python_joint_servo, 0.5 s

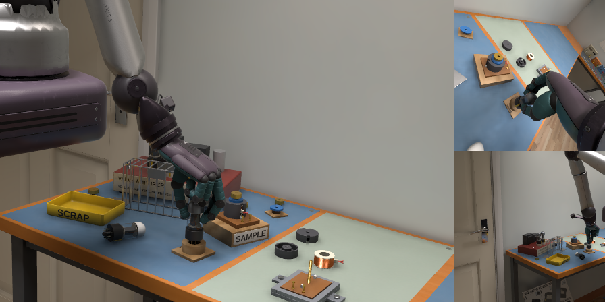R joints -40 63 -26 126 60 -16 29, 394 -31 76, 0 0 -100, 49 -87 0, 20, tips 16 27 124, 23 61 125, 6 62 125, -10 41 57, -22 42 51. Torso joints 879. Camera -397 -735 473, 75 61 -26, 64 -76 7
arm.servo_j([-0.699, 1.103, -0.456, 2.207, 1.053, -0.280, 0.509])
arm.gripper.move(0.020)
arm.move_thumb(0.016, 0.027, 0.124)
arm.move_index(0.023, 0.061, 0.125)
arm.move_middle(0.006, 0.062, 0.125)
arm.move_ring(-0.010, 0.041, 0.057)
arm.move_little(-0.022, 0.042, 0.051)
torso.move(0.879)

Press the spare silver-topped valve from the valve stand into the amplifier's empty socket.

arm.servo_j([-0.769, 1.042, -0.541, 2.245, 1.104, -0.209, 0.446])
arm.gripper.move(0.005)
arm.move_thumb(0.016, 0.042, 0.120)
arm.move_index(0.023, 0.053, 0.122)
arm.move_middle(0.005, 0.054, 0.121)
arm.move_ring(-0.011, 0.043, 0.056)
arm.move_little(-0.021, 0.041, 0.052)
